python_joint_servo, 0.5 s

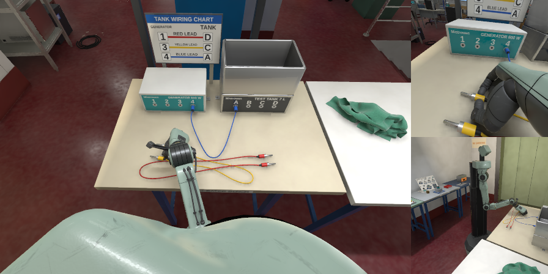R joints -56 1 114 0 -69 43, 352 474 -3, -19 45 -87, 92 38 0, 1, tips 22 39 127, 25 66 130, 8 52 82, -13 49 73. Torso joints 592. Base. Head 39 55. Camera 86 45 742, 45 37 -81, 63 -78 0
arm.servo_j([-0.977, 0.020, 1.982, -0.006, -1.201, 0.759])
arm.gripper.move(0.001)
arm.move_thumb(0.022, 0.039, 0.127)
arm.move_index(0.025, 0.066, 0.130)
arm.move_middle(0.008, 0.052, 0.082)
arm.move_ring(-0.013, 0.049, 0.073)
torso.move(0.592)
base.move(0.000, 0.000, 0.000)
head.move(0.682, 0.952)

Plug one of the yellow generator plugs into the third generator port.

arm.servo_j([-0.980, 0.044, 2.033, -0.015, -1.278, 0.768])
arm.gripper.move(0.000)
arm.move_thumb(0.024, 0.050, 0.123)
arm.move_index(0.027, 0.054, 0.124)
arm.move_middle(0.008, 0.053, 0.077)
arm.move_ring(-0.013, 0.051, 0.068)
